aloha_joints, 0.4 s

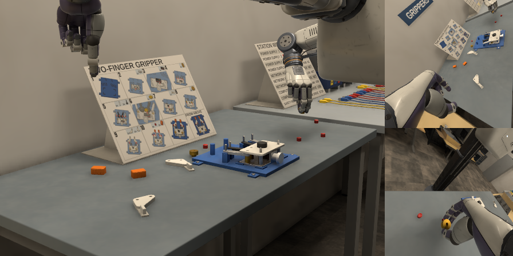R joints 76 59 -98 73 118 -92 -130, 460 -394 898, 0 0 -100, -76 65 0, 18, tips 14 28 124, 24 62 126, 6 61 125, -10 43 56, -22 42 51. L joints 82 115 -74 112 120 -68 -41, 338 502 1129, 0 -1 -100, -82 58 0, 17, tips 15 -25 124, 15 -70 126, 7 -44 74, -10 -40 66, -22 -39 59. Torso joints 758. Base. Camera -401 1024 1233, 67 -70 -24, -72 -69 -2
[1.436, 2.008, -1.290, 1.948, 2.098, -1.190, -0.712, 0.18, 0.015, -0.025, 0.124, 0.015, -0.070, 0.126, 0.007, -0.044, 0.074, -0.010, -0.040, 0.066, -0.022, -0.039, 0.059, 1.326, 1.030, -1.710, 1.275, 2.063, -1.601, -2.269, 0.19, 0.014, 0.028, 0.124, 0.024, 0.062, 0.126, 0.006, 0.061, 0.125, -0.010, 0.043, 0.056, -0.022, 0.042, 0.051, 0.758, 0.000, 0.000, 0.000]

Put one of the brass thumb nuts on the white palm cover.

[1.437, 2.008, -1.288, 1.946, 2.098, -1.193, -0.712, 0.18, 0.015, -0.025, 0.124, 0.015, -0.070, 0.126, 0.006, -0.044, 0.074, -0.010, -0.040, 0.066, -0.021, -0.040, 0.059, 1.338, 0.923, -1.721, 1.573, 1.948, -1.622, -2.227, 0.03, 0.017, 0.044, 0.120, 0.022, 0.052, 0.123, 0.006, 0.056, 0.123, -0.011, 0.042, 0.057, -0.022, 0.042, 0.051, 0.757, 0.000, 0.000, 0.000]
